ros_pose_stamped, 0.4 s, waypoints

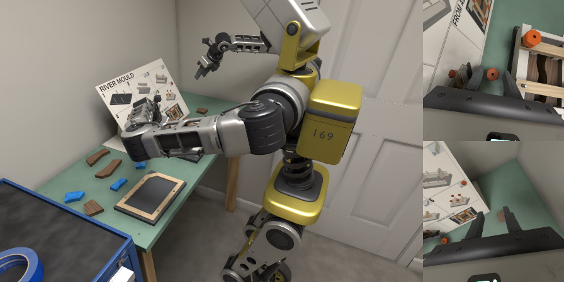R 530 -347 205, 58 -10 -81, -18 -98 0, 42. L 524 -53 46, 4 -60 -80, -100 -7 0, 42. Base. Camera -71 671 614, 39 -74 -55, -88 -48 2
right_pose: {position: {x: 0.5305, y: -0.3474, z: 0.2048}, orientation: {x: 0.947, y: -0.084, z: 0.307, w: 0.027}}
right_gripper: {position: 0.0420}
left_pose: {position: {x: 0.5242, y: -0.0532, z: 0.0462}, orientation: {x: 0.694, y: -0.646, z: 0.234, w: 0.217}}
left_gripper: {position: 0.0420}
base: {forward: 0.0000, left: 0.0000, turn_left: 0.000}

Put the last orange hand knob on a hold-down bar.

right_pose: {position: {x: 0.5305, y: -0.3474, z: 0.2048}, orientation: {x: 0.947, y: -0.085, z: 0.307, w: 0.027}}
left_pose: {position: {x: 0.5241, y: -0.0534, z: 0.0348}, orientation: {x: 0.694, y: -0.646, z: 0.234, w: 0.216}}
